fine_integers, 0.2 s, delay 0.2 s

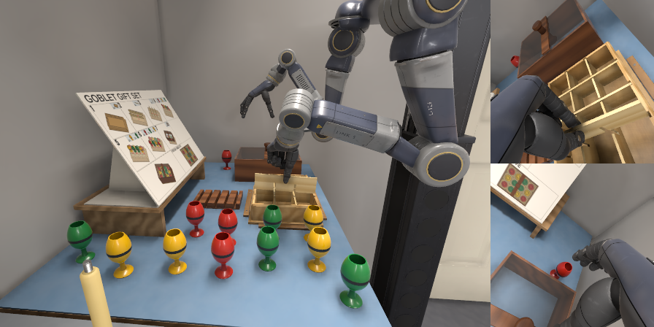R 383 -277 253, 0 0 -100, 100 0 0, 96, tips 15 -12 123, 21 106 124, 4 106 125, -13 107 122, -28 104 102. L 287 60 115, 4 -5 -100, -12 99 -5, 0, tips 14 -36 124, 17 -50 125, 7 -43 72, -10 -40 64, -22 -39 58. Base. Camera 340 719 364, 9 -95 -30, -100 -9 -1
38329,-27674,25312,22203,22219,-65,9600,1493,-1203,12307,2112,10563,12424,394,10632,12533,-1255,10667,12163,-2816,10435,10223,28712,6013,11511,-1862,30956,-807,0,1428,-3582,12445,1683,-4997,12506,675,-4327,7162,-964,-3986,6355,-2158,-3901,5752,0,0,0

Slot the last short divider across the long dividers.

38355,-27679,25302,22204,22218,-76,9600,1492,-1200,12307,2112,10562,12425,393,10631,12533,-1256,10666,12164,-2816,10434,10224,28544,5929,10145,-2245,30756,-669,0,1539,-4471,12173,1715,-4695,12309,678,-4327,7152,-972,-3971,6368,-2139,-3901,5743,-13,5,-1
